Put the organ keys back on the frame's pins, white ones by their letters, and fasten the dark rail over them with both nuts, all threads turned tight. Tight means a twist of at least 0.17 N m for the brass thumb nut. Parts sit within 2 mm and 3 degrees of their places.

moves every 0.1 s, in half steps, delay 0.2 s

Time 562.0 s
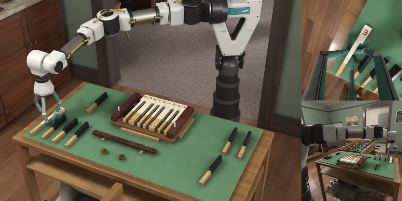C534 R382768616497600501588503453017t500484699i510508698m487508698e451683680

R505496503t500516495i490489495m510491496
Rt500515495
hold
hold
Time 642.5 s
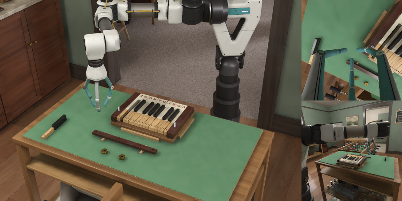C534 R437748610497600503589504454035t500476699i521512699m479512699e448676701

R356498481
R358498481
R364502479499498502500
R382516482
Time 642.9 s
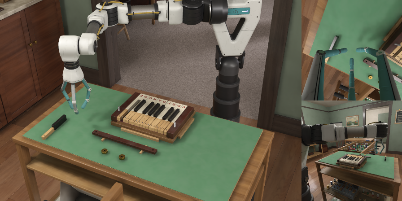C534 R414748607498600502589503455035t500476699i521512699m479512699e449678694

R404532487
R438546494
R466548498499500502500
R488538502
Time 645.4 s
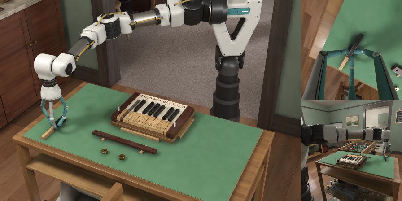C534 R393766603497600501590503457014t500483699i510506699m490506699e452685677

Ri488490494m513490494
hold
hold
hold
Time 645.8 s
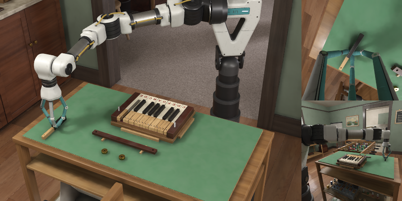C534 R393766603497600501590503456007t500485698i505505697m495505697e452685677

hold
R506494505
hold
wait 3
R505472503
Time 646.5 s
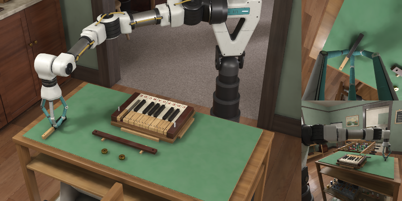C534 R393766603497600501590503456006t500485699i505505697m496505697e451685677

R506446505
R514410506500502500500
R530390508
R561390515
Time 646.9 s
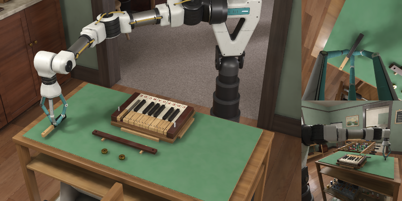C534 R393762603497600501590503456006t500485699i505505697m496505697e451684678

R591406523501502502500
R622436530
R640464533
R651486535502502499500
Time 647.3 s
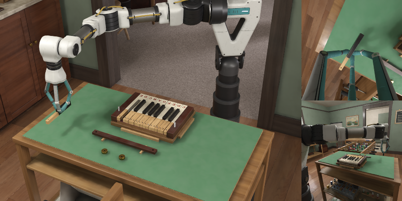C534 R402746605497600501589503455006t500485699i505505697m496505697e450680685

R655496536e495488566
R657498536e499494557
R659498535501502498500
R659500535
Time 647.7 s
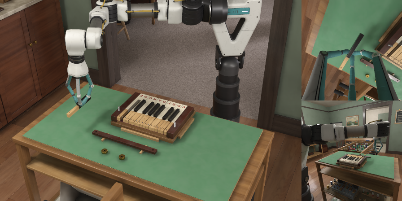C534 R424743610495600501589505455006t500485699i505505697m496505697e448676698

R657500536
R657500536501502498500
R653500535
R642502532
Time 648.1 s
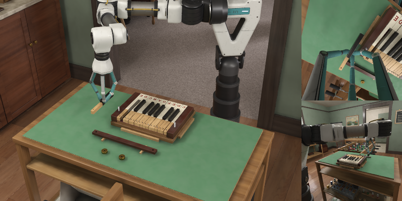C534 R448744615495600501589505454006t500485699i505505697m496505697e448675706

R624506529
R590518521
R559530513
R530530508e499508498
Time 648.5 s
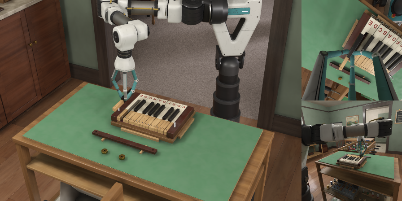C534 R469744619495600502588505453006t500485699i505505697m496505697e449674707

R514522504
hold
hold
hold
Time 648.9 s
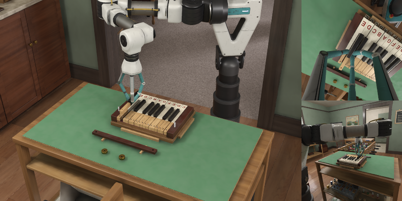C534 R474749621496600502588505453006t500485699i505505697m496505697e448675706

hold
R503498503
hold
R502500501501502502500
R502504501502502501500
R502510499503502503500
R502512499
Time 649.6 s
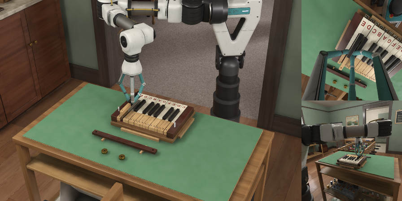C534 R474750621496600502588505453006t500485699i505505697m496505697e448675706

R502512501
R502512501
R503514503
R502514501
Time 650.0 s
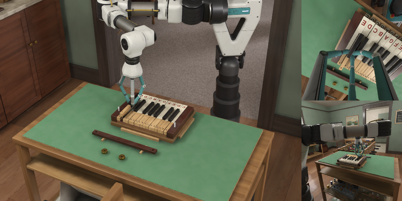C534 R474752620495600504588506453006t500485699i505505697m496505697e448675705

R502514501
R502512501
R503512503
R501512504
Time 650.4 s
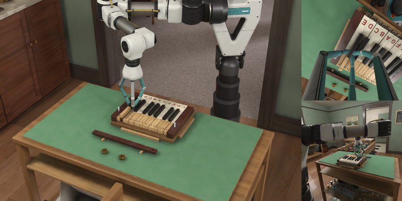C534 R474754620495600504588506453006t500485699i505505697m496505697e448675705

hold
R502506501
R502502501
hold
